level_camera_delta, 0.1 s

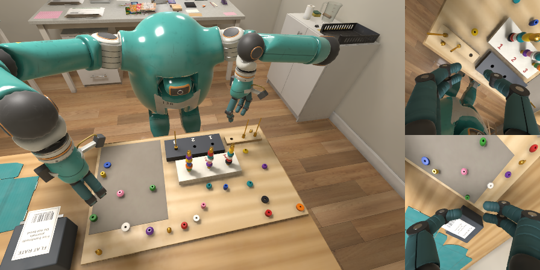R -250 449 225, 0 100 0, 79 0 -62, 34, tips 0 -26 129, 12 25 131, -12 25 131. L 141 466 531, 0 100 -1, -66 -1 -76, 40, tips 0 29 146, 12 -28 146, -12 -28 147. Base. Camera 622, 4 74 67, 100 -5 0

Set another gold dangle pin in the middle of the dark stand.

R500501500500500500500t500500500i500500500m500500500 L541503512501500499499t500500500i500499500m500501500 B500500500
